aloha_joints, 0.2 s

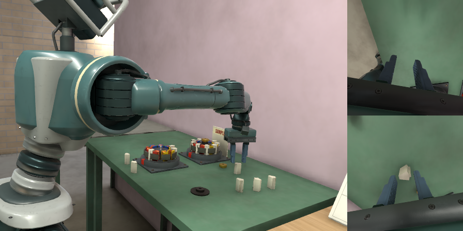R joints 90 19 -104 50 -81 79 -28, 618 -180 878, 1 -1 -100, -86 52 -2, 35. L joints 117 71 -119 108 -83 84 -89, 417 367 951, 0 0 -100, 84 -54 1, 35. Torso joints 366. Base. Camera -286 -784 1206, 67 73 -16, 74 -67 5
[2.045, 1.247, -2.075, 1.881, -1.447, 1.473, -1.551, 0.32, 1.577, 0.326, -1.820, 0.873, -1.421, 1.379, -0.494, 0.32, 0.366, 0.000, 0.000, 0.000]

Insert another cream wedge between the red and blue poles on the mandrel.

[2.045, 1.247, -2.075, 1.881, -1.447, 1.473, -1.551, 0.32, 1.565, 0.322, -1.822, 0.866, -1.425, 1.368, -0.496, 0.32, 0.366, 0.000, 0.000, 0.000]
